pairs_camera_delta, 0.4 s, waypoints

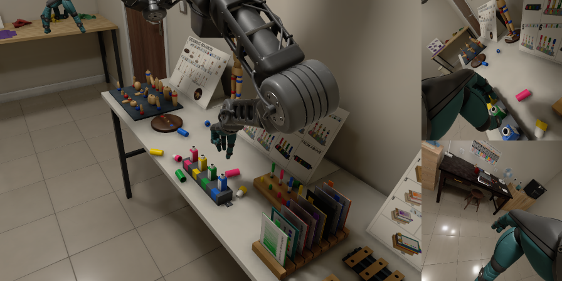R -487 -371 1084, -1 84 54, -100 1 -2, 96, tips 15 -12 123, 23 106 124, 6 106 125, -10 40 66. L 46 35 1067, -1 85 53, 37 49 -79, 35, tips 15 -22 124, 24 -72 125, 6 -72 125, -10 -40 67. Base. Camera 1585, 1 -84 -54

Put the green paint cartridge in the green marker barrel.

R: position x=+0 y=+0 z=+0 rotation rx=+0.1 ry=+0.0 rz=+0.1 thumb thumb_x=+0 thumb_y=+0 thumb_z=+0 index index_x=-1 index_y=+0 index_z=+0 middle middle_x=-1 middle_y=+0 middle_z=+0 ring ring_x=+0 ring_y=+0 ring_z=+0 | L: position x=+154 y=+7 z=+44 rotation rx=-0.7 ry=+13.4 rz=+8.0 grip=+1 thumb thumb_x=+0 thumb_y=+0 thumb_z=+0 index index_x=+0 index_y=-1 index_z=+0 middle middle_x=+0 middle_y=+0 middle_z=+0 ring ring_x=+0 ring_y=+0 ring_z=+0 | base forward=+0 left=+0 turn_left=+0.0
